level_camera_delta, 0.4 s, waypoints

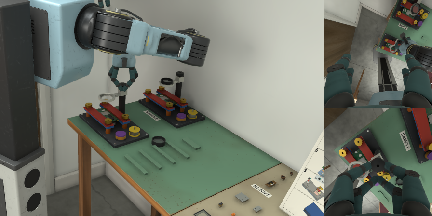R -94 603 1360, 0 100 1, 99 0 12, 24, tips 18 -20 130, 19 20 130, -19 3 131, -19 -6 130. L -232 321 1450, 0 100 0, 86 0 -50, 112, tips 19 66 131, 19 -66 131, -19 -66 131, -19 66 131. Base. Camera 759, 4 45 89, 100 -8 0

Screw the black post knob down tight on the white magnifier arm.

R482502509500628500486t500518493i500469485m500471480r500529481 L500500500 B500500500
